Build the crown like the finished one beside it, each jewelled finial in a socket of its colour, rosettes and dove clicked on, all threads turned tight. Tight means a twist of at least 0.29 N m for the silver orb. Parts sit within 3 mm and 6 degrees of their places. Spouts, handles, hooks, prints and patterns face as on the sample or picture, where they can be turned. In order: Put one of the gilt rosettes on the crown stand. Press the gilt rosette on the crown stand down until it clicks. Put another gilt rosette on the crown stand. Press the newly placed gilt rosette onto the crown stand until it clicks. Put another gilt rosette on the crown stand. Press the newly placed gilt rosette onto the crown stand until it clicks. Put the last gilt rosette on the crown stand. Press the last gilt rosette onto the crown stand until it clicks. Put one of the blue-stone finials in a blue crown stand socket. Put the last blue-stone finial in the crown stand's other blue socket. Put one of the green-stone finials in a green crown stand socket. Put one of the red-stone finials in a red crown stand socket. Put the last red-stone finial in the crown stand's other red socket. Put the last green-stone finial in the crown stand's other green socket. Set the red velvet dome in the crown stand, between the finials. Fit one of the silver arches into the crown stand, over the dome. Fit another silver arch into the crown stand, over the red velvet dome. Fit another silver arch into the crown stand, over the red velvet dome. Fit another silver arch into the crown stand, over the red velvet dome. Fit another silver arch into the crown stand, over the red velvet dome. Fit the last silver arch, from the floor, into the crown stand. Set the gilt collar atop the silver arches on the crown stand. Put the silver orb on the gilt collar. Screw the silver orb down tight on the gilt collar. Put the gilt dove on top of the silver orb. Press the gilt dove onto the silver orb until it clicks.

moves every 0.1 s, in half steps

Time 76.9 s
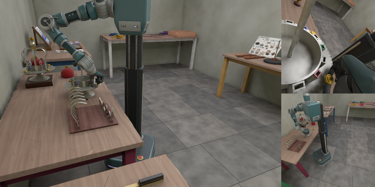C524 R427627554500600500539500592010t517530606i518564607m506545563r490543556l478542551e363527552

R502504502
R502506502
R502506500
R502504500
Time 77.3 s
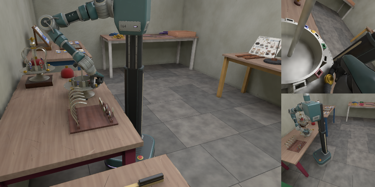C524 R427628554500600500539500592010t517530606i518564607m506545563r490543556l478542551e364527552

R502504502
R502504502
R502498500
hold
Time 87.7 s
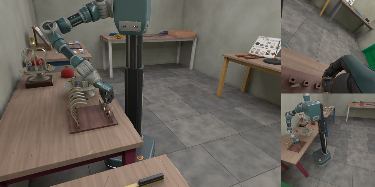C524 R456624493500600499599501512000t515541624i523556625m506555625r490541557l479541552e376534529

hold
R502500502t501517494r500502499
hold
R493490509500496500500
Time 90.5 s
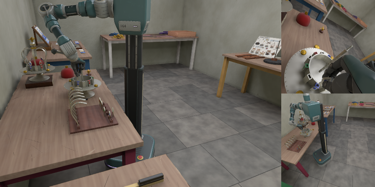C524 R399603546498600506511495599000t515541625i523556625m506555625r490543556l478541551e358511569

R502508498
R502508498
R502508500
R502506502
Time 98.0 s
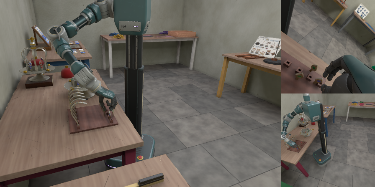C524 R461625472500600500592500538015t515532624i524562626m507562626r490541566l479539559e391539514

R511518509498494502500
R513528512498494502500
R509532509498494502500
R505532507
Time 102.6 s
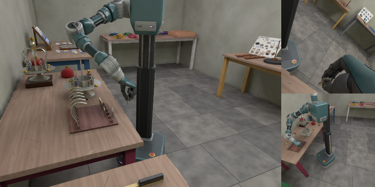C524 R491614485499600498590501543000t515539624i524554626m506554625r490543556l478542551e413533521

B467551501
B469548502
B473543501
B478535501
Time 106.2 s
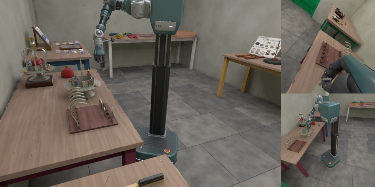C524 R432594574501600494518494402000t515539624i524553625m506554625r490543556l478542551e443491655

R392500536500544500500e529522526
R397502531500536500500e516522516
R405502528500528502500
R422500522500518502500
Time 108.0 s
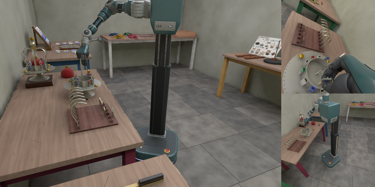C524 R402595583499600493489493401000t515539624i524553625m506554625r490543556l478542551e446497658

R500524498500502502500
R499530496500504502500
R501530496
R503524496
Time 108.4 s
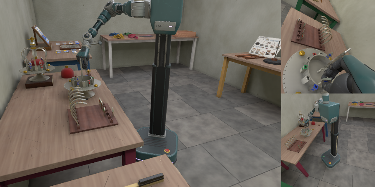C524 R402601582498600493487493401000t515539624i524553625m506554625r490543556l478542551e445501657

R502514498e500518500
R502506498e500512500
Re500506500
Rt503516494i497490495
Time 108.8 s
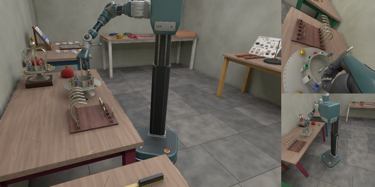C524 R402603582498600493487493401000t515539624i524553625m506554625r490543556l478542551e445503657

hold
hold
R502502498502502502500
R502506498
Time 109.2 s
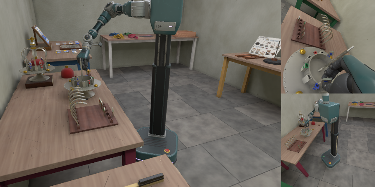C524 R402603582498600494487493401000t515539624i524553625m506554625r490543556l478542551e445503657

R502508498
R500508498
R500506498
R502506498
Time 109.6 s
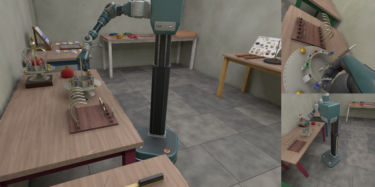C524 R402605582497600494487493401000t515539624i524553625m506554625r490543556l478542551e444504657

R502506498
R502504498
R502504498
R502506498
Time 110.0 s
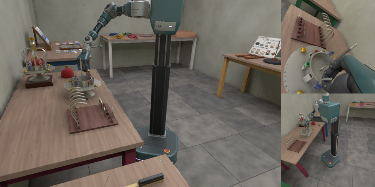C524 R402606582497600494487493401000t515539624i524553625m506554625r490543556l478542551e444505657

R502498498
hold
R500500498
hold
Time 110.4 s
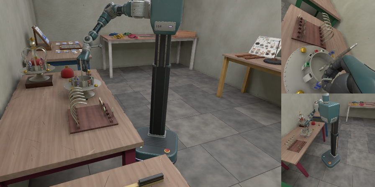C524 R402606583497600494487493401000t515539624i524553625m506554625r490543556l478542551e444505657

hold
hold
R501498496
R499498496
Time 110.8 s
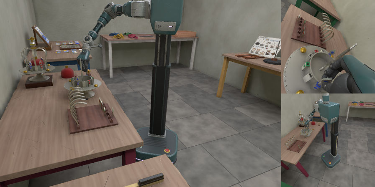C524 R401606582497600494487493401000t515539624i524553625m506554625r490543556l478542551e444505657

R499502496
R501504496
hold
R502500498
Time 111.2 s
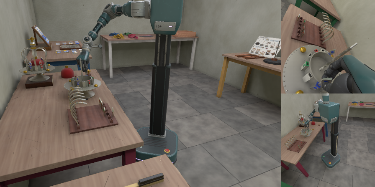C524 R401606582497600494487493401000t515539624i524553625m506554625r490543556l478542551e443505656

hold
hold
R502502498t503527488i496486494m499487493r500500501l500500501
R502506498t506539477i495479490m498481489
R502510498t507541475i495478489m498480488
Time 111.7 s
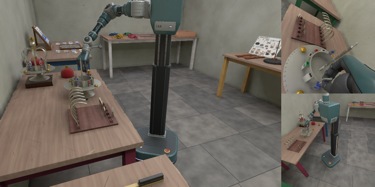C524 R401607582497600494487493401000t515540624i522553625m507553625r490543557l478542551e444506656

R502512498r500500499
R502514498i495478488l501500499
R502514498
R504514499
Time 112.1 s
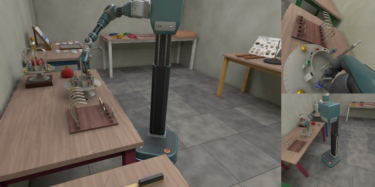C524 R401609582497600494487493401000t515540624i524553625m507554625r490543556l478542551e443508656

R504514499
R504514499
R504514499
R504514499
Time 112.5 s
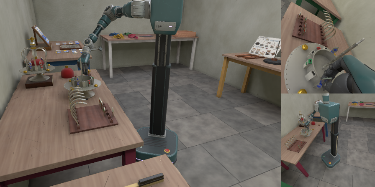C524 R401611582497600494487493401000t515540624i524553625m507553625r490542556l478542551e443509656

hold
hold
R502512498
R502516498
Ri494479489m498480487r500501500
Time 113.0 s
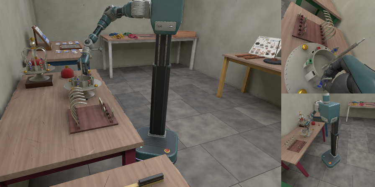C524 R401611582497600493487493401000t515540624i524552625m507553625r490542556l478542551e443510655

hold
hold
Rt503523490i497489495m499489494
R504512501t500501500i499500500m501500500r500499500
R502510500t500499500i500501500m501501500
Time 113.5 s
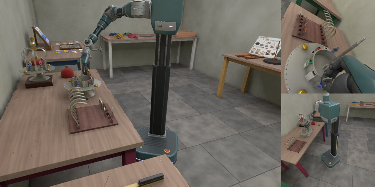C524 R401612582497600494487493401000t514539624i524553625m506554625r490543556l478542551e443510655

R502504498t500499500i500502500m501502500
R502496498t501499499i500502500m500502500
R504490499t501499499i500503500m500503500
R502480498t501495500i500506500m500506500r500499503l500499503
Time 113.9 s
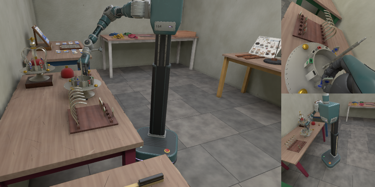C524 R401612582497600494487493401005t515536624i524555625m507556625r490542556l478542551e443509655

R503468496i500506500r500499504
R503450494r500497505l501498506
R505432493500502500500r500499506l500499504
R508414489i500501500l500500503e511438508
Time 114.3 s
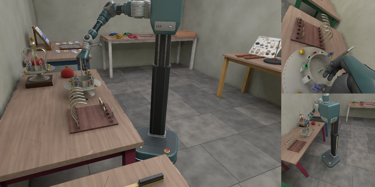C524 R402603582497600494486493401014t515532624i524561625m507561625r490540561l479540555e444500656

R508402483500504500500r500501503l500500502e510428501
R514398472502506500500r500500502e505416491
R522406457502510500500
R530428441500514500500l500500501
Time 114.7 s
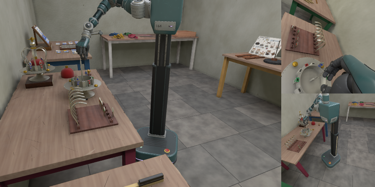C524 R405580576497600494481494402015t515531624i524562625m507562625r490540565l479540558e445480654

R536452430500520500500
R538484424502522500500
R540510425502522500500l501499501
R540528427500524498500e438474379
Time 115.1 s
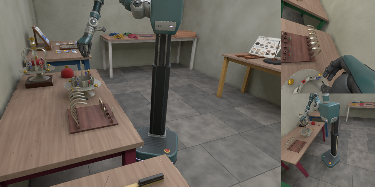C524 R413575561497600496466495406015t515531624i524562625m507562625r490540566l479539559e435462633

R540540425500526498500e437508385
R543550423500528500500
R545556419500530500500
R548558416500530500500
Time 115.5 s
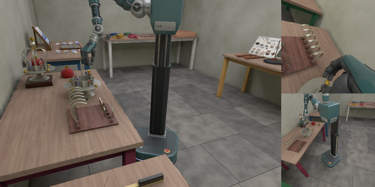C524 R421584546497600497450496414015t515531624i524562625m507562625r490540566l479539560e422469610

R548558416502530500500
R546556415502532500500
R546556415500532500500
R548558416498532500500
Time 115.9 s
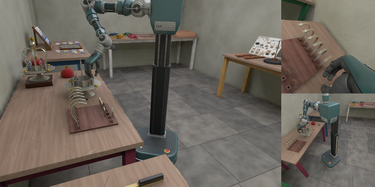C524 R432598525498600499429498430015t515531624i524562625m507562625r490540566l479539560e414505604

R550560416500532500500
R550560414500532500500
R550560412500530500500e561644421
R550558416498526500500e563612418
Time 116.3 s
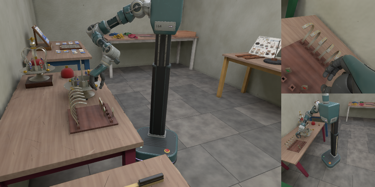C524 R441610509499600500415499447015t515531624i524562625m507562625r490540566l479539560e424544591

R547554420498522500500e565586422
R539546433498516500500
R531536446498510500500
R523526465500506500500
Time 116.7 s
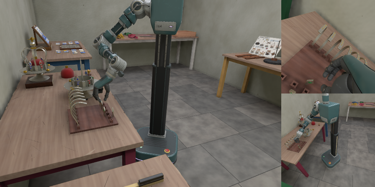C524 R451622491500600500408500460015t515531624i524562625m507562625r490540566l479539560e437559576

R515516480
R508506489
hold
hold
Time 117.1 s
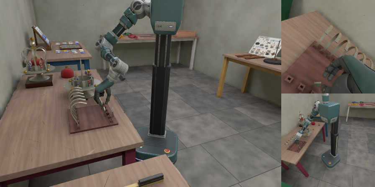C524 R452624488500600500408500461015t515531624i524562625m507562625r490540566l479539560e440561573

hold
R502500502
R502502502498498500500
R504508501498488500500
R506516499498476502500
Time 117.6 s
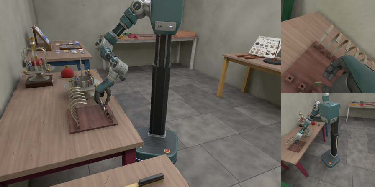C524 R453625488500600500409500458015t515531624i524562625m507562625r490540566l479539560e440561574

R504524499500474502500
R504532501500480502500
R504532501498488500500
R504528501
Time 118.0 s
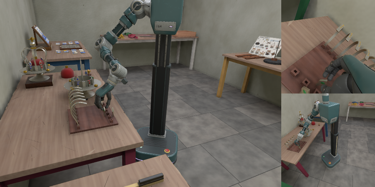C524 R453632487499600499417499444015t515531624i524562625m507562625r490540566l479539560e439561575

R502518500500500500500
R502510502
hold
R502500502
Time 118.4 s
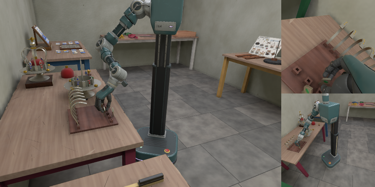C524 R453635487500600499417499444015t515531624i524562625m507562625r490540566l479539560e440562575

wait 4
R502498502
R501498504
hold
hold
hold
Rt500504500i500496500m500496500
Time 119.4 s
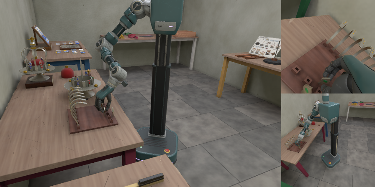C524 R453635487500600499417499444015t515531624i524562625m507562625r490540566l479539560e440562576

hold
Rt500504500i500496500m500496500
Rt500504500i500496500m500496500
Rt500504500i500496500m500496500
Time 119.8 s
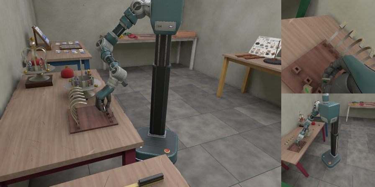C524 R453635487500600499417499444006t515536624i524557625m507557625r490540566l479539560e440562576

Rt500504500i500495500m500496500
Rt499499500i499495500m500495500
Rt500504498i499499499m499499499
Rt501512496i498497498m499497498r500501498l500500498
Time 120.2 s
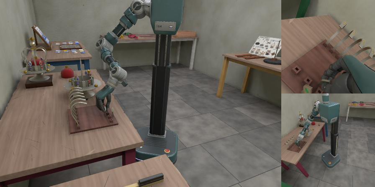C524 R453635487500600499417499444002t515536625i524553626m507553626r490540566l479539560e440562576

Rt502519493i498495497m499495497r500500497l500500497
R504494501m500493496l501500497
R504488501i499492497r500500497l501500497
R502480502t501514495r500500497
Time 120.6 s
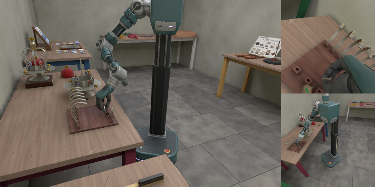C524 R453634487500600499417499444000t515539624i523555625m507554625r491540562l480539556e440562576

R502470502l500500498e484486498
R502464500r499500497l500500498
R502460500
R502466502r500501497l500501498
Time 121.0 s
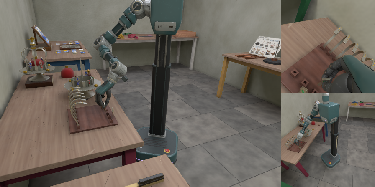C524 R453627487500600499417499444000t515539624i524554625m507554625r490540559l479539554e437559576

R502476502
R502486500
Rr499501499l500501499
hold
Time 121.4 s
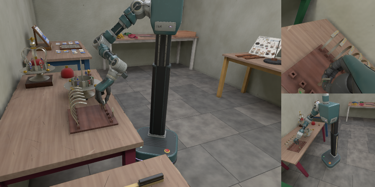C524 R453623487500600499417499444000t515539624i524554625m507554625r490541557l479540552e436558576

hold
R493484523r500501499l500501499
R484466546500502502500
R475458565500504502500
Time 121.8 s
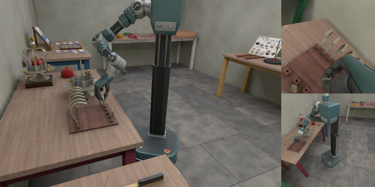C524 R451620492499600499416498445000t515539624i524554625m507554625r490542556l478541551e433555580

R472458577500504500500
R466458588498506500500
R463460596498508502500e451416566
R462464600500508502500
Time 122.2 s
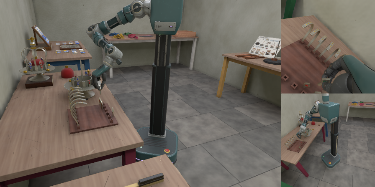C524 R442610513498600497414497450000t515539624i524554625m507554625r490542556l478542551e423541594

R460468600502508502500
R460472600500508502500
R460474600500508502500
R460476600500508502500
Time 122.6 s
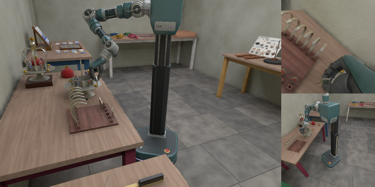C524 R432604535496600497411495455000t515539624i524554625m507554625r490542556l478542551e415516604

R460478602500508502500
R460480602500508502500
R461484598502508502500
R461490592502508502500
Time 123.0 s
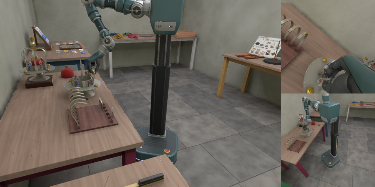C524 R423601557494600497409493460000t515539624i524554625m507554625r490542556l478542551e415489602

R465496582500506502500
R473502569500504500500
R481506552
R487506535
